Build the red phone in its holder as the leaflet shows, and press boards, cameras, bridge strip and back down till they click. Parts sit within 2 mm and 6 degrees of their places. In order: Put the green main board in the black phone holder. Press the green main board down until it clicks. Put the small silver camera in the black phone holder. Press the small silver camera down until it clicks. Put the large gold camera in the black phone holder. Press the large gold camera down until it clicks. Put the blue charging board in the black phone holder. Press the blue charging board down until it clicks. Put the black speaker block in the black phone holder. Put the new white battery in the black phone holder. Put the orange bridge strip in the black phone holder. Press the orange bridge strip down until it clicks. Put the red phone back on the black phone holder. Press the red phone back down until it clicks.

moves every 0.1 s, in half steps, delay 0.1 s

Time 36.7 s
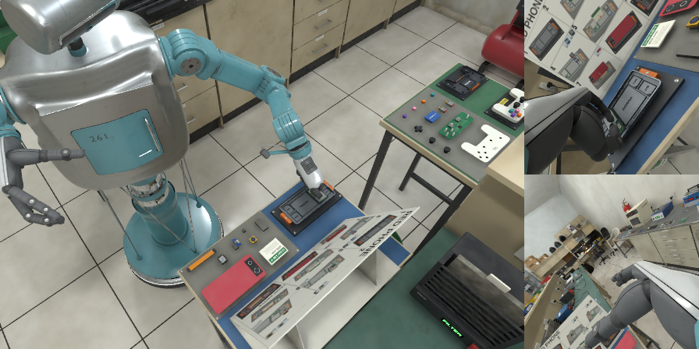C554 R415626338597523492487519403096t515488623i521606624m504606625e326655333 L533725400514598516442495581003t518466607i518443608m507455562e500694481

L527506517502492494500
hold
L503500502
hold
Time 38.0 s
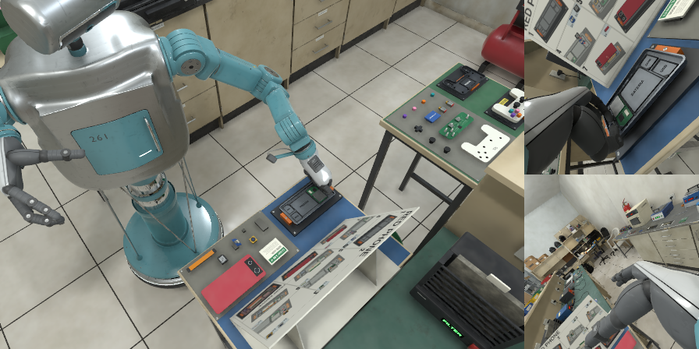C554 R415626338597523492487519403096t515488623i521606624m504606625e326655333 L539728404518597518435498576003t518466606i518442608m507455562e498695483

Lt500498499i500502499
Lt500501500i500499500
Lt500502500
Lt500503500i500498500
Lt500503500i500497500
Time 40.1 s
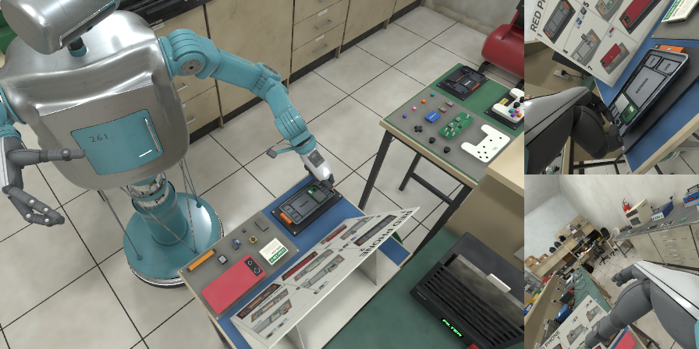C554 R415626338597523492487519403096t515488623i521606624m504606625e326655333 L540726406520597516435501576000t518464607i519442608m507456574e497695485

L501508496t500499500i500505500
L500512497498500499500t500498500i500505500
L500514500t500497500
L500514500t500496500
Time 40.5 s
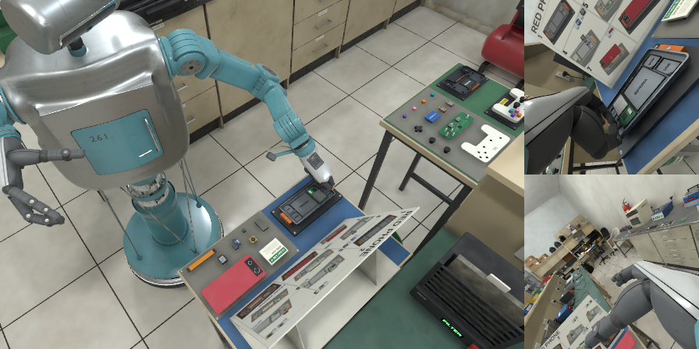C554 R415626338597523492487519403096t515488623i521606624m504606625e326655333 L540727405522596514435503576000t518462607i519448608m507456574e496696485

L500518503t500495500
L500522503
Lt500499499i500502499
Lt501498498i501504498m500500498
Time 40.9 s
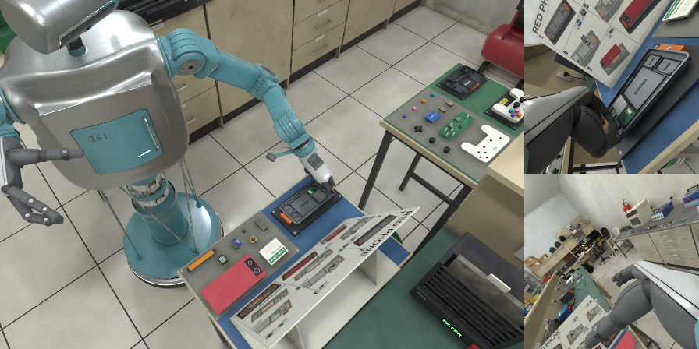C554 R415626338597523492487519403096t515488623i521606624m504606625e326655333 L540727405523596514435505576000t517460606i519449607m507456574e495696485

Lt501496497i501506497m500500497
L498520503m500500497
L498520503i501505499m500500497
L498526503m500500497
L498532503m500500497
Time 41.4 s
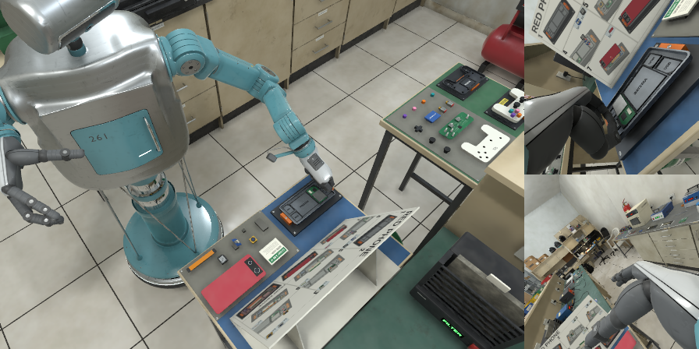C554 R415626338597523492487519403096t515488623i521606624m504606625e326655333 L540728405523596514435505576000t517460605i520449606m507456570e495697485

Lm500500497
Lm500500497
Lm500500497
Lm500500497
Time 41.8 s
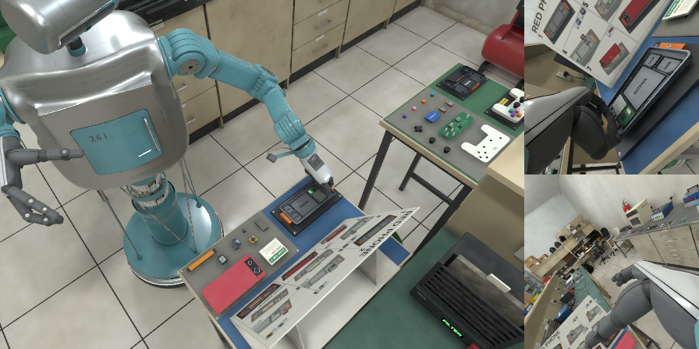C554 R415626338597523492487519403096t515488623i521606624m504606625e326655333 L540728405523596513435505576000t517460604i520450605m507456566e495697485

L494526501i500504500
L487504494502500504500t501499501i500500501m500500501
L477480481498500506500t501506502i499491502m499500506
L456472459489500512500t501511503i498485502m499499508
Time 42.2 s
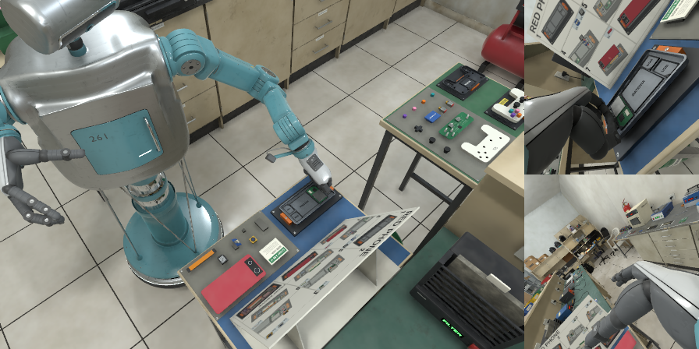C554 R415626338597523492487519403096t515488623i521606624m504606625e326655333 L539728404521597514435503576000t517461605i520449606m507456565e495697485

L433478443481500521500m500500506
L424492437476498527500t500507501i498492501m500500505
L427498437475498529500
L429500438475500529500
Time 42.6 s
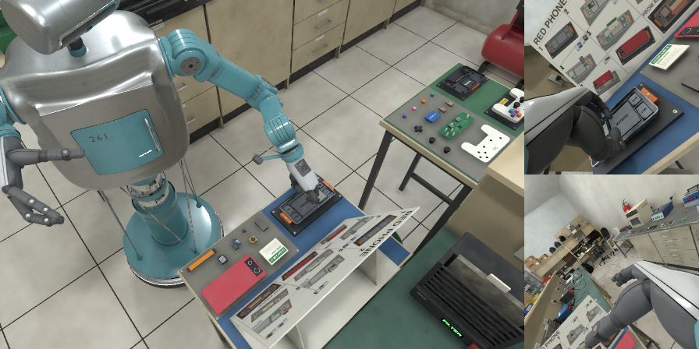C554 R415626338597523492487519403096t515488623i521606624m504606625e327655333 L524724391505600500433504574011t518471607i518435608m506456573e494701478

L429500441475500529500
L428502439475500529500
L428504439475500529500
L433510443477500526500
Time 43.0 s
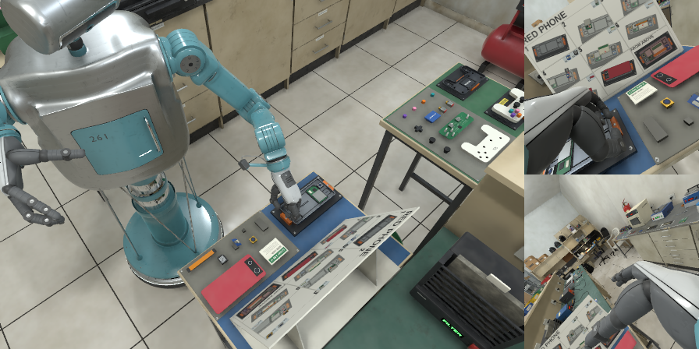C554 R415626338597523492487519403096t515488623i521606624m504606625e327655333 L508724377484597482433503574012t518472607i517434608m506456574e488709470

L439514447481500521500
L451514458488500514500
L465514470493500507500
L482508485
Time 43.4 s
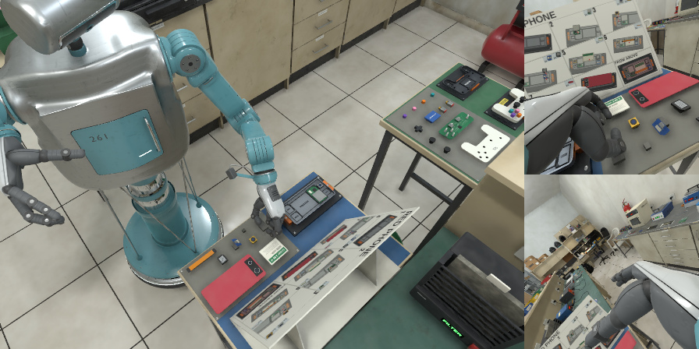C554 R415626338597523492487519403096t515488623i521606624m504606625e327655333 L495726367472591470432503573012t518472607i517434608m506456574e480714464

L493504495499500502500
L500500500
hold
L498500499
L483508486500504500500
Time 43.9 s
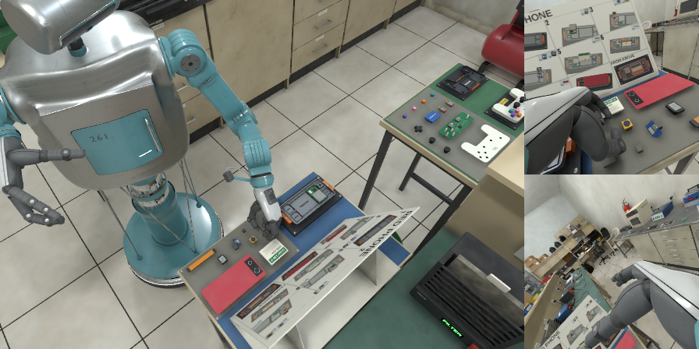C554 R415626338597523492487519403096t515488623i521606624m504606625e327655333 L494727365471591469432503573012t518472607i517434608m506456574e478715463

L470514474500506500500
L474516477
L488516489500502500500
L497512498
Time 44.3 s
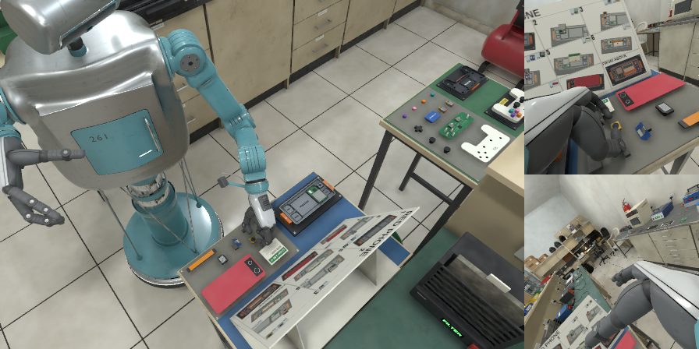C554 R415626337597523492487519403096t515488623i521606624m504606625e326655333 L489730362470591470434503575012t518472607i517434608m506456574e476716460

L500508500
hold
L500502500
hold
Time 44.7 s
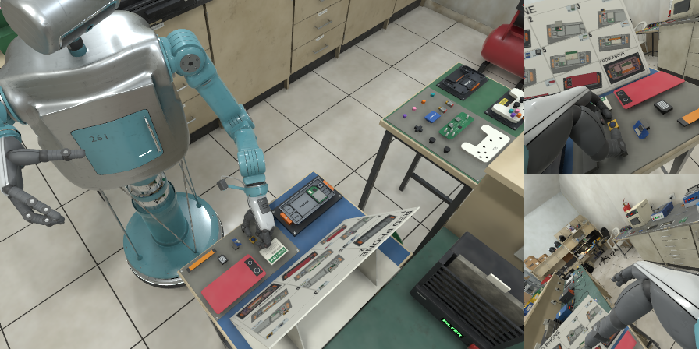C554 R415626338597523492487519403096t515488623i521606624m504606625e327655333 L489731361470591470434503576012t518472607i517434608m506456574e475717461

hold
Lt500495500i501505500
hold
Li501505500
Li500505500
Lt500499500i500505500
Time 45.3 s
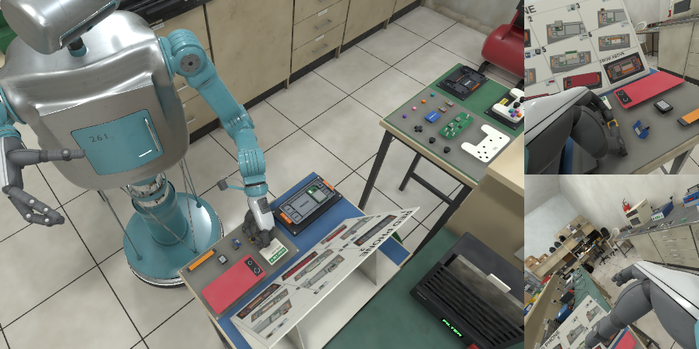C554 R415626338597523492487519403096t515488623i521606624m504606625e326655333 L489731361470591470434503575006t518468607i518439608m506456574e475717461

Lt500502499i500501499
Lt500499498i500502498m500500499
Lt500496497i501504497m500500497
L502492501
